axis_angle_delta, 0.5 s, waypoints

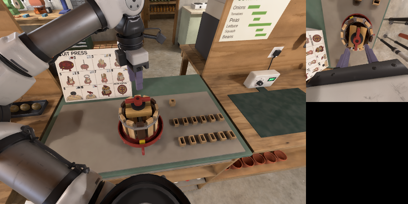R 606 -2 1206, 0 0 -100, -93 -38 0, 45. Base. Camera 250 -11 1471, 69 -10 -72, -14 -99 0

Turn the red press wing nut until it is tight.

position: 0.0 0.0 0.5; rotation: 0.43 0.89 -0.11 0.1
base: 0.0 0.0 0.0
